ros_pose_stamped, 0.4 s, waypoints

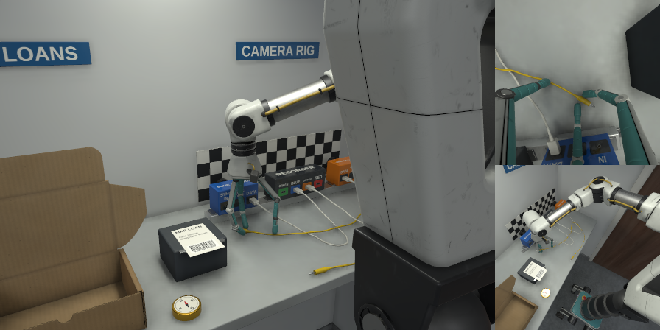R 579 -89 15, -4 -5 -100, 63 78 -6, 57, tips 0 -69 199, 16 9 200, -15 9 199. Base. Camera -178 280 481, 85 -41 -33, -43 -90 1
pose: {position: {x: 0.5785, y: -0.0885, z: 0.0149}, orientation: {x: -0.333, y: -0.943, z: 0.027, w: 0.010}}
gripper: {position: 0.0571}
thumb: {thumb_x: 0.0000, thumb_y: -0.0694, thumb_z: 0.1995}
index: {index_x: 0.0155, index_y: 0.0092, index_z: 0.1998}
middle: {middle_x: -0.0150, middle_y: 0.0088, middle_z: 0.1993}
base: {forward: 0.0000, left: 0.0000, turn_left: 0.000}

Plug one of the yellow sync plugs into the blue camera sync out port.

pose: {position: {x: 0.5781, y: -0.0885, z: 0.0135}, orientation: {x: -0.332, y: -0.943, z: 0.027, w: 0.009}}
gripper: {position: 0.0461}
thumb: {thumb_x: 0.0000, thumb_y: -0.0695, thumb_z: 0.1994}
index: {index_x: 0.0075, index_y: 0.0041, index_z: 0.1998}
middle: {middle_x: -0.0070, middle_y: 0.0048, middle_z: 0.1993}
